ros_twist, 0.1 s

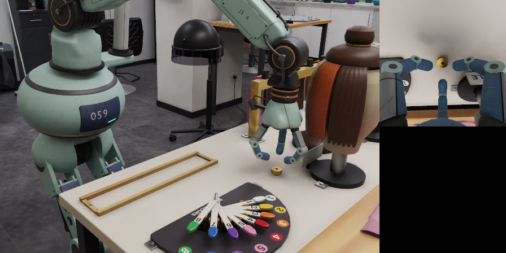R 604 115 42, -1 0 -100, 62 78 0, 40, tips 0 -28 133, 24 14 133, -24 14 133. Base. Camera 995 -644 448, -62 70 -36, 75 67 1

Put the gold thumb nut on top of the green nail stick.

twist: {linear: {x: -0.002, y: -0.004, z: -0.030}, angular: {x: 0.00, y: 0.00, z: 0.00}}
gripper: {position: 0.040}
thumb: {thumb_x: 0.000, thumb_y: 0.000, thumb_z: 0.000}
index: {index_x: 0.000, index_y: 0.000, index_z: 0.000}
middle: {middle_x: 0.000, middle_y: 0.000, middle_z: 0.000}
cmd_vel: {linear: {x: 0.000, y: 0.000}, angular: {z: 0.00}}
